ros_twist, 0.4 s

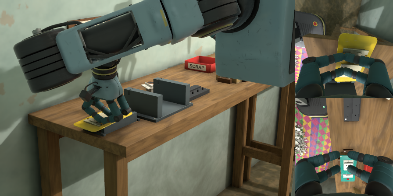R 394 -432 144, 0 0 -100, 100 0 0, 14, tips 19 -15 109, 19 15 109, -19 15 109, -19 -15 110. L 422 126 27, 11 -14 -98, 99 14 9, 0, tips 19 6 108, 19 -6 109, -19 -5 108, -19 5 108. Base. Camera -313 898 434, 59 -75 -31, -79 -62 0

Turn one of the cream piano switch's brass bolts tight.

right_twist: {linear: {x: 0.000, y: 0.000, z: 0.000}, angular: {x: 0.00, y: 0.00, z: 0.00}}
right_gripper: {position: 0.013}
right_thumb: {thumb_x: 0.000, thumb_y: 0.000, thumb_z: 0.000}
right_index: {index_x: 0.000, index_y: 0.000, index_z: 0.000}
right_middle: {middle_x: 0.000, middle_y: 0.000, middle_z: 0.000}
right_ring: {ring_x: 0.000, ring_y: 0.000, ring_z: 0.000}
left_twist: {linear: {x: -0.036, y: 0.020, z: -0.001}, angular: {x: 0.06, y: 0.00, z: -2.18}}
left_gripper: {position: 0.000}
left_thumb: {thumb_x: 0.000, thumb_y: 0.000, thumb_z: 0.000}
left_index: {index_x: 0.000, index_y: 0.000, index_z: 0.000}
left_middle: {middle_x: 0.000, middle_y: 0.000, middle_z: 0.000}
left_ring: {ring_x: 0.000, ring_y: 0.000, ring_z: 0.000}
cmd_vel: {linear: {x: 0.000, y: 0.000}, angular: {z: 0.000}}
